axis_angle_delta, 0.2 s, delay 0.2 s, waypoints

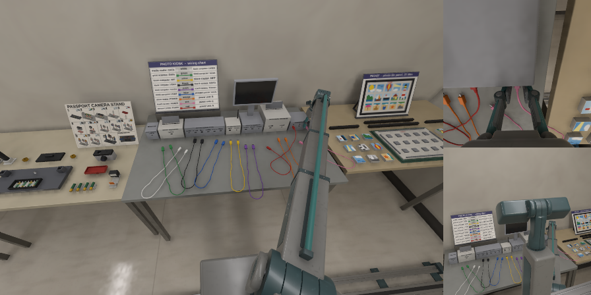R 882 -501 904, 4 0 -100, 0 -100 0, 21. Base. Camera 34 162 1659, 68 -7 -73, -10 -100 0

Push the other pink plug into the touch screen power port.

position: -0.5 0.1 1.0; rotation: -0.86 0.15 -0.49 0.4
base: 0.0 0.0 0.0
